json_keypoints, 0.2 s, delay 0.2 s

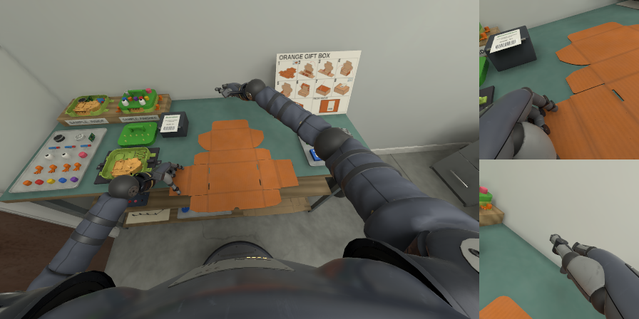R 764 -23 139, 24 28 -93, 92 25 31, 0, tips 64 96 80, 23 80 105, 5 84 111, -13 78 106, -32 68 91. L 453 207 14, 1 -42 -91, -100 1 -2, 70, tips 15 14 122, 15 -99 126, 6 -43 74, -10 -40 67, -21 -39 60. Base. Head -6 56. Camera 120 -8 611, 56 -6 -83, -10 -99 0
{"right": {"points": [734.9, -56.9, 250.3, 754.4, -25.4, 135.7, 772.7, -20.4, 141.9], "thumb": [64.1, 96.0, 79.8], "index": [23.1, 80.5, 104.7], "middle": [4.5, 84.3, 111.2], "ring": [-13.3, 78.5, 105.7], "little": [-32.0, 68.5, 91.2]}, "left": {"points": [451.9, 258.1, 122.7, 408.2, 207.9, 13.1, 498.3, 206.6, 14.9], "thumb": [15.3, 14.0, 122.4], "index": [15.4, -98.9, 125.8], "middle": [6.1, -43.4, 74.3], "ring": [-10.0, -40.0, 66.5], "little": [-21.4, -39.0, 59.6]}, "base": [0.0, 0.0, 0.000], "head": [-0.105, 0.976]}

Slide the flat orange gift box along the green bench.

{"right": {"points": [739.7, -57.5, 229.7, 759.2, -26.1, 115.1, 777.5, -21.1, 121.3], "thumb": [64.2, 95.9, 79.8], "index": [23.1, 80.4, 104.7], "middle": [4.5, 84.2, 111.1], "ring": [-13.6, 78.1, 105.5], "little": [-32.0, 68.4, 91.2]}, "left": {"points": [440.2, 257.7, 119.0, 414.7, 207.4, 6.9, 487.3, 206.2, 14.8], "thumb": [16.1, 8.9, 124.0], "index": [14.2, -93.8, 126.0], "middle": [6.1, -44.0, 74.6], "ring": [-10.1, -39.9, 66.7], "little": [-20.6, -38.8, 59.5]}, "base": [0.2, 0.0, -0.001]}
